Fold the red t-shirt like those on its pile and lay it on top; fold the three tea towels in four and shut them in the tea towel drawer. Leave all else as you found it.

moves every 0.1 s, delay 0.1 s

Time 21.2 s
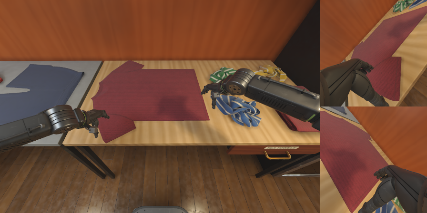C549 R556620363500600500470500595080t513490603i518589604m503590605r489590602l476588586e611569283 L434630333500600500480500402081t513510603i518411604m503410605r489410602l476412586e374571260 E500549

hold
R500499498
hold
hold
R501499499
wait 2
R500499499
Rm500499500r500499500 Lm500501500r500501500
R500500499 L500500499
R500502499t500501500i500499500l500499500 L501501499t500499500i500501500r500501500l500501500
R501505500t500506502i500497501m500498500r500498500l500498501 L501503500t500494502i500503501m500502500r500502500l500502501
R501509500t500503501m500499500 L501505500t500497501m500501500
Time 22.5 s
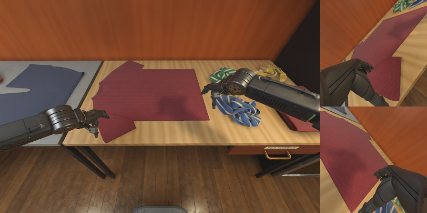C549 R556620363500600500470500595080t513490603i518589604m503589605r490589602l476587586e611569283 L434630333500600500480500402081t513510603i518411604m503411605r489411602l476413586e374571260 E500549

R502513501t500504501i500496501m500495500r500496500l500498501 L501508501t500496501i500504501m500501500r500504500l500502502
R502517502t500513502i500493502m500497501r500494500l500496503 L501510501t500484502i500509502m500504500r500506500l500505503
R503519502t500501500i500499500m500499500r500498500l500498501 L501511501t500497500i500503500r500503500l500501500
R503521503t500502499i500497499m500496500r500496500 L501512501t500498499i500503499m500505500r500505500l500503501
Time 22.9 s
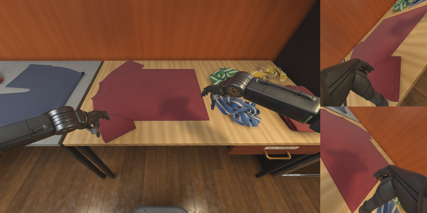C549 R557624364500600500470500595074t513497605i518583606m503585605r490584602l476584587e611570283 L435633333500600500480500402074t513502605i518417606m503413605r490416602l476416588e374572261 E500549

R503521503t500499499i500499499r500495500l500496502 L501512502501500501500t500502499i500501499m500505500r500505500l500504502
R502522502t500502500i500496500m500495500l501494503 L501512502t500499499i500503499m500505500r500505500l500504502
R503521502t500504500i500495500m500495500r500495500l501493503 L501512502t500496500i500505500m500505500r500505500l500504501
R503521502501500501500t500505500i500494500m500494500r500495500l500498501 L501512502t500496500i500506500m500505500r500505500l500504501
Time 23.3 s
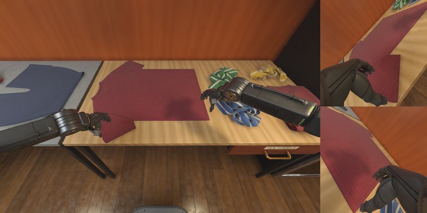C549 R557631365500600500470500595069t513499605i518580605m503581605r490579602l476580590e609573284 L435637334500600500480500402066t513500605i518421605m503420605r490422602l477422591e375574262 E500549

R503521503r500495500l500497501 L501512502t500495500i500506500m500505500r500505500l500504501
R502521503t500503500i500496500m500495500r500495500l500494501 L501512502t500496500i500506500m500505500r500505500l500504500
R502519502t500503500i500495500m500495500r500495500l500493501 L501511501t500496500i500505500m500505500r500505500l500504500
R502517502t500503500m500495500r500495500l500495500 L502510501t500496500i500504500m500505500r500504500l500503500
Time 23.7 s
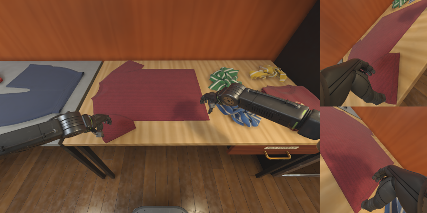C549 R558638366499600500470500595057t513504605i518574605m503575605r490573602l477574592e608576284 L435641335500600500480500402054t513494605i518429605m504426605r490428602l477427592e376576263 E500549

R502513501t500503500i500495500m500495500 L501508501t500496500m500505500
R501509500t500503500 Lt500493500i500504500m500502500
R501505500t500503500 L500503500t499500500i500501500
Rt500501500 L500501499t499500500i500499500m500501500
